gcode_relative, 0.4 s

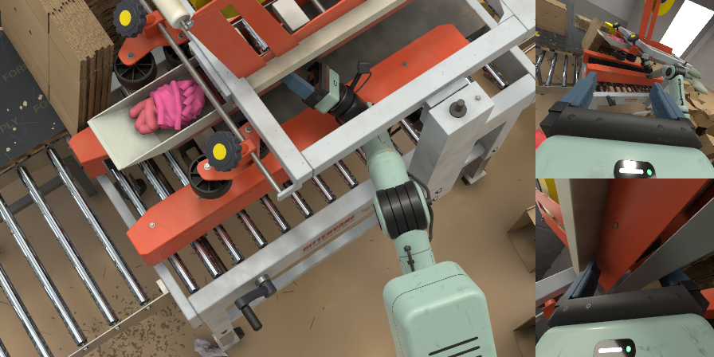R 331 -673 970, 81 -20 55, 13 -86 -50, 94. L 256 85 1047, 33 -94 -7, -91 -34 22, 94. Camera 164 101 2480, 10 -33 -94, -98 -19 -3

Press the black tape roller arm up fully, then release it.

T1 G91 G1 X0.8 Y-0.3 Z3.8 A-0.4 B-0.7 C0.0 S94.0
